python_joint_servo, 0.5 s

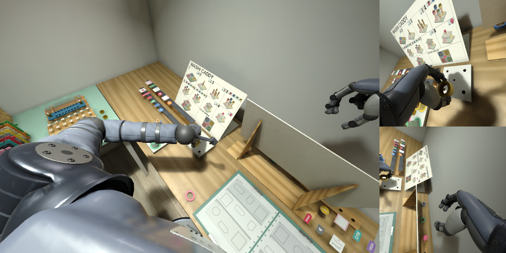R joints 95 54 -75 110 85 -72 23, 530 -171 442, 0 0 -100, 82 57 0, 35, tips 15 22 124, 24 72 125, 7 71 125, -10 40 66, -22 39 60. L joints 33 49 -66 116 12 -77 80, 472 212 104, 1 0 -100, -97 -24 -1, 37, tips 15 -20 124, 24 -72 125, 6 -72 125, -10 -42 56, -22 -42 51. Torso joints 844. Base. Head 30 52. Camera 115 37 728, 53 31 -79, 50 -87 0
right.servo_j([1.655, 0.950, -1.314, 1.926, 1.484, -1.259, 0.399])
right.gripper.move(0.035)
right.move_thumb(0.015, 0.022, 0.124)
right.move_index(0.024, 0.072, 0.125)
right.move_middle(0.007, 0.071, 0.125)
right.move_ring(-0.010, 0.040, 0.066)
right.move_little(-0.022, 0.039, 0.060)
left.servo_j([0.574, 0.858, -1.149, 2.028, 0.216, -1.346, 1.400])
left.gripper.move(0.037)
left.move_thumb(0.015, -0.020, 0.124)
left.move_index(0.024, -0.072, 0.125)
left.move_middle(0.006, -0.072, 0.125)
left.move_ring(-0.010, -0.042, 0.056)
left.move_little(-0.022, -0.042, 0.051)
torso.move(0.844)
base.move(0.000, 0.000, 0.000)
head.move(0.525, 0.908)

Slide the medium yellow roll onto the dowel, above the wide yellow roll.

right.servo_j([1.658, 0.949, -1.312, 1.924, 1.486, -1.262, 0.398])
right.gripper.move(0.034)
right.move_little(-0.021, 0.039, 0.059)
left.servo_j([0.549, 1.290, -1.074, 2.037, 0.464, -0.937, 1.240])
left.gripper.move(0.023)
left.move_thumb(0.016, -0.032, 0.122)
left.move_index(0.023, -0.066, 0.124)
left.move_middle(0.006, -0.066, 0.123)
left.move_ring(-0.011, -0.042, 0.056)
left.move_little(-0.021, -0.042, 0.051)
torso.move(0.842)
head.move(0.523, 0.909)
